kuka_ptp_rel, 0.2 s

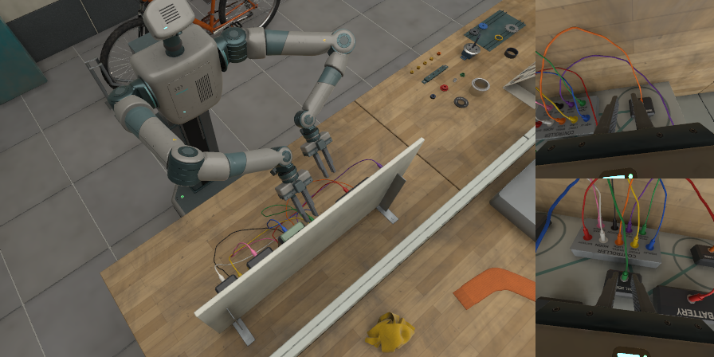R joints 105 2 -119 91 -125 65 -75, 755 71 1096, 71 0 -70, 0 100 -1, 30. L joints 87 59 -117 127 -161 62 -85, 621 308 979, 70 -1 -71, 0 100 -1, 30. Torso joints 819. Base. Camera 1092 -350 2341, -39 28 -88, 61 79 -3

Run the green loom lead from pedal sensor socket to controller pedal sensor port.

R: PTP_REL {A1 2.78, A2 0.64, A3 1.47, A4 6.49, A5 1.07, A6 3.70, A7 3.33}
L: PTP_REL {A1 1.49, A2 2.59, A3 -0.11, A4 1.53, A5 1.14, A6 -0.59, A7 -1.78}
